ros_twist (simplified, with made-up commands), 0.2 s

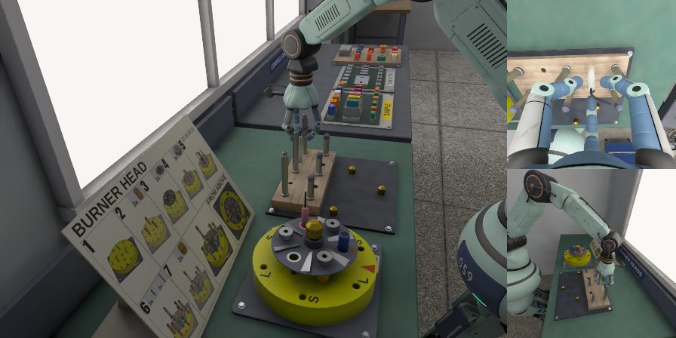R 346 -434 972, 0 0 -100, -82 -57 0, 31, tips 0 -23 147, 20 12 147, -20 12 147. Base. Camera 542 529 1448, -5 -86 -51, -99 9 -5

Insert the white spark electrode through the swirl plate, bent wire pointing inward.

twist: {linear: {x: -0.001, y: 0.000, z: -0.057}, angular: {x: 0.00, y: 0.00, z: 0.00}}
gripper: {position: 0.031}
thumb: {thumb_x: 0.000, thumb_y: 0.000, thumb_z: 0.000}
index: {index_x: 0.000, index_y: 0.000, index_z: 0.000}
middle: {middle_x: 0.000, middle_y: 0.000, middle_z: 0.000}
cmd_vel: {linear: {x: 0.000, y: 0.000}, angular: {z: 0.00}}
